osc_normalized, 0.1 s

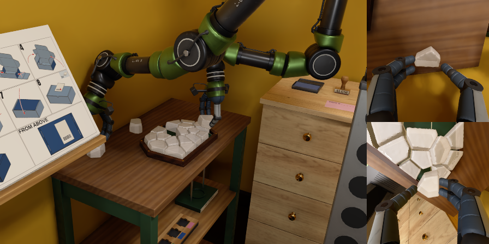R 399 -77 85, 20 -15 -97, 74 -63 25, 40, tips 0 -29 145, 12 28 147, -12 28 147. L 657 214 58, 0 0 -100, 24 97 0, 52, tips 0 35 146, 12 -33 147, -12 -34 147. Base. Camera -119 1072 641, 43 -80 -42, -87 -49 4

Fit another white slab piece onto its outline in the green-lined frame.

[0.003, 0.004, -0.039, 0.000, 0.000, 0.000, 0.60, 0.000, 0.000, 0.000, 0.000, 0.000, 0.000, 0.000, 0.000, 0.000, 0.002, -0.001, -0.023, 0.000, 0.000, 0.000, 0.02, 0.000, 0.000, 0.000, 0.000, 0.000, 0.000, 0.000, 0.000, 0.000, 0.000, 0.000, 0.000]
